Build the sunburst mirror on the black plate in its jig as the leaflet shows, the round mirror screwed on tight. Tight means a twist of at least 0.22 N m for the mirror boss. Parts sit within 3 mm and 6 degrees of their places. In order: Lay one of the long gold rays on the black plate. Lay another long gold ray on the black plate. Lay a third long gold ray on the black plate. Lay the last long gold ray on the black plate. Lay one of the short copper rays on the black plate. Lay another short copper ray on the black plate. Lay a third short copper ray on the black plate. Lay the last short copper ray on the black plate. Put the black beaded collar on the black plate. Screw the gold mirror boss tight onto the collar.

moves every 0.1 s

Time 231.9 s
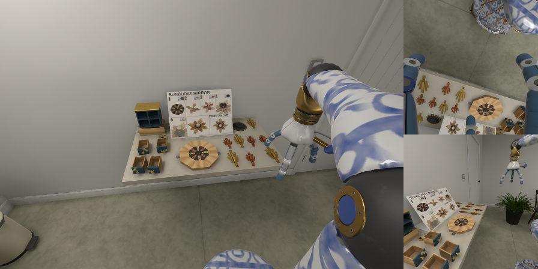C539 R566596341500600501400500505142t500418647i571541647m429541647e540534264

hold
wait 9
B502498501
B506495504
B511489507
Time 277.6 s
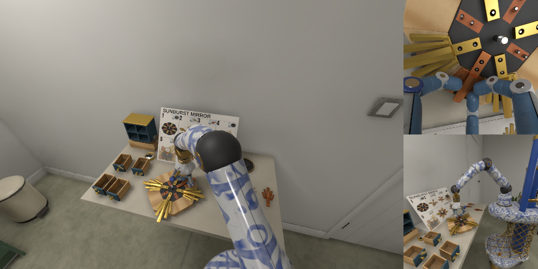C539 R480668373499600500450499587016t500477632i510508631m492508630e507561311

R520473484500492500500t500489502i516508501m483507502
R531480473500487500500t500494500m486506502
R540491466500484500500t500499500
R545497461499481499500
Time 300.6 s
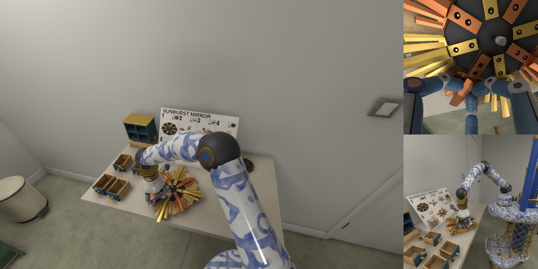C539 R449670351501600498550497413010t500480632i508506630m492506630e508566317

R500505500
R500504499
R500502499
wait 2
Rt500507496i499497499m500497499
R500500500t500500501i499500500m501500500
Rt500499500i501500500m499500500
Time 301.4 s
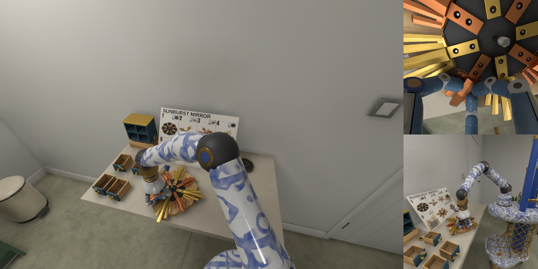C539 R449671351501600498550498413011t500480632i507506630m492507630e507567317

R501499500t500498500i502501500m498501500
R501492500t500497500i503501500m497501500
R503484500500502500500t500497499i503501500m497501500
R511476500500508500500t500492500i511506501m489505501
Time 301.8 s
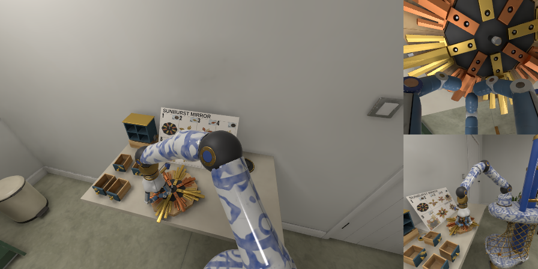C539 R450667351501600498548498412017t500476632i510507630m490508630e509565316

R523474501500517500500t500489502i516508502m484508502
R539481503500529500500t500488507i520510508m480510508
R553491504500538500500t500489510i517508510m484509510
R562497506500545500500t500493507
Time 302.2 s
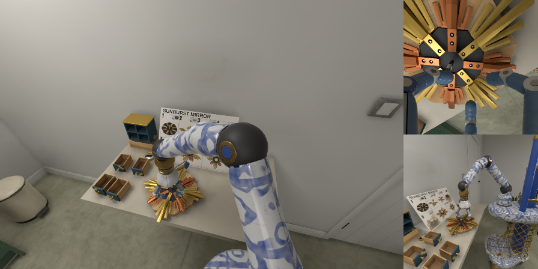C539 R468661352499600498504499400056t500462640i531518639m469518638e518555310

R566499508500548499500t500498502i505503504m495503504
R568500509500549499500t500499500
R568500511500550499500
R567500512499550499500t500501500
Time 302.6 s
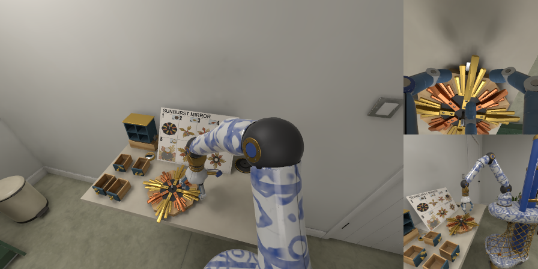C539 R496661357498600500436499423062t500461641i533519641m467520641e528548303

R566500515499549498500
R565500518500549498500t500501500
R565500520500548498500t500499500e510502502
R564500524500545498500t500499500e510506509
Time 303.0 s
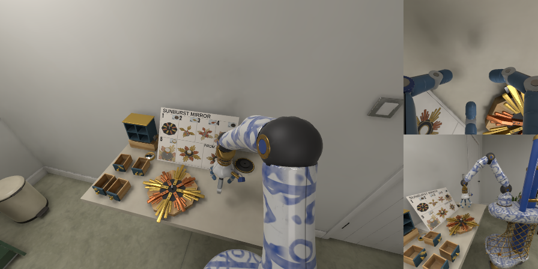C539 R524660364499600500401499483061t500461641i533519641m467520641e534546302

R561500528500540499500e512510515
R558500534500531499500
R554501540500520499500
R547501547500510499500
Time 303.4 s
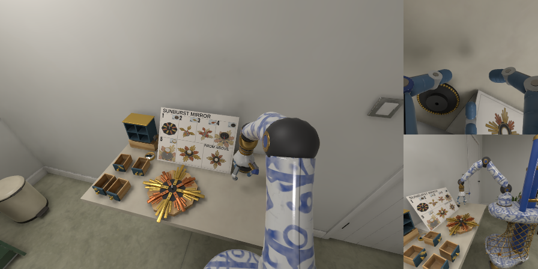C539 R548660379499600499403499523061t500461641i533519641m467520641e541553310

R540502552
R527508552
R516514548
R507515536
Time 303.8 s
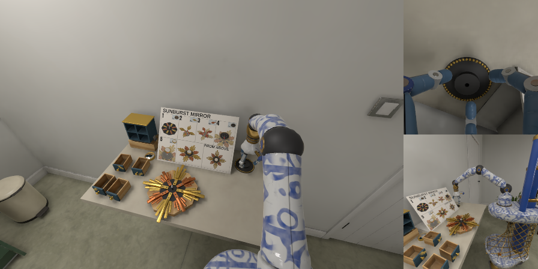C539 R558664400500600499403500525061t500461641i533519641m467520641e547569325

R501513522
R499507510
hold
hold
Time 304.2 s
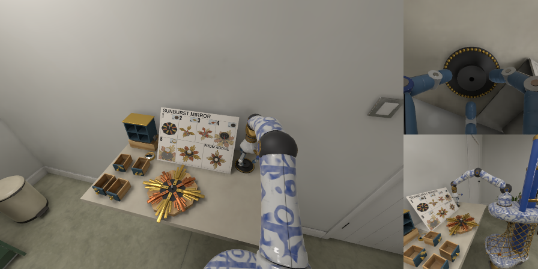C539 R559667404500600500403500524061t500461641i533519641m467520641e547575329

hold
R499500500
hold
R499500500
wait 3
